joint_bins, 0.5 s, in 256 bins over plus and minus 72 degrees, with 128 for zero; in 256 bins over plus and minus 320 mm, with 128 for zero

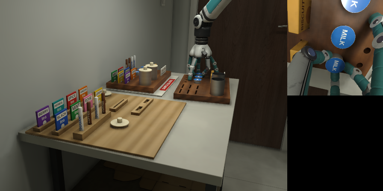R joints 46 63 66 -2 49 -9, 522 -494 841, -1 -3 -100, 81 -58 1, 27, tips 0 -22 146, 91 -30 144, 13 18 146, -12 17 147, -91 -30 144. Torso joints 731. Base. Camera 329 819 1174, 33 -89 -33, -94 -35 1

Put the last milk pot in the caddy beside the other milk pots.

128 127 128 128 128 128 51 128 125 129 128 128 128 129 129 129 127 130 129 128 128 128 128 128 128 128
